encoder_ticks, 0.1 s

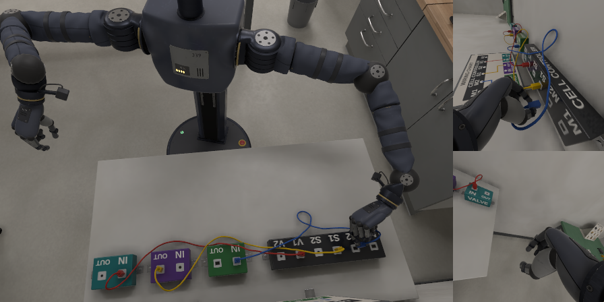R joints 94 83 -73 128 72 -85 56, 451 -350 235, -1 0 -100, 98 -20 -1, 14, tips 15 26 124, 15 67 126, 7 43 74, -10 40 66, -21 39 60. L joints 89 88 -107 68 159 -46 -146, 539 619 107, 73 22 -64, -29 96 0, 3, tips 16 -34 124, 16 -59 125, 7 -45 63, -10 -43 56, -22 -42 51. Torso joints 684. Base. Camera 735 228 985, -43 -7 -90, -19 98 1
3112,2988,1215,3507,2871,1077,2685,14,15,26,124,15,67,126,7,43,74,-10,40,66,-21,39,60,3065,3045,832,2820,3858,1520,386,3,16,-34,124,16,-59,125,7,-45,63,-10,-43,56,-22,-42,51,684,0,0,2048

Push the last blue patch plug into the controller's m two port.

3112,2988,1215,3507,2871,1077,2685,14,14,26,124,15,67,126,6,43,74,-10,40,65,-21,39,59,3060,3041,831,2815,3867,1525,379,0,17,-47,120,18,-46,120,7,-45,63,-10,-43,56,-22,-42,51,684,0,0,2048
